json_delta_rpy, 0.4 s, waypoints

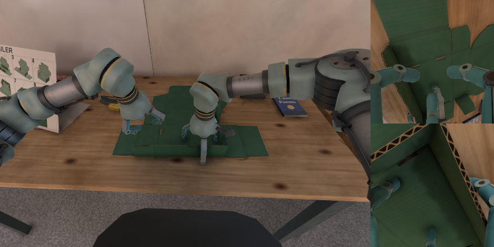R 506 -43 16, 0 0 -100, -52 86 0, 118, tips 0 -65 147, 57 32 146, -62 33 146. L 518 146 115, 32 -11 -94, 89 37 26, 46, tips 0 34 138, 25 -15 132, -25 -15 132. Base. Head 2 45. Camera 101 3 524, 71 2 -70, 3 -100 0

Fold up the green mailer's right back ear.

{"right": {"position": {"x": -1.5, "y": -2.0, "z": -17.4}, "rotation": {"roll": -0.1, "pitch": 2.5, "yaw": 0.4}, "grip": 0.68, "thumb": {"thumb_x": 0.0, "thumb_y": 5.5, "thumb_z": 1.0}, "index": {"index_x": -10.2, "index_y": -5.1, "index_z": 1.1}, "middle": {"middle_x": 11.3, "middle_y": -3.6, "middle_z": 2.1}}, "left": {"position": {"x": -36.5, "y": 18.5, "z": -3.5}, "rotation": {"roll": -9.6, "pitch": -5.5, "yaw": 28.0}, "thumb": {"thumb_x": 0.0, "thumb_y": -2.2, "thumb_z": -5.4}, "index": {"index_x": 2.3, "index_y": -1.3, "index_z": 0.6}, "middle": {"middle_x": -1.8, "middle_y": -1.3, "middle_z": 0.6}}, "base": {"forward": -0.3, "left": -0.1, "turn_left": 0.0}, "head": {"pan": -0.1, "tilt": 0.0}}
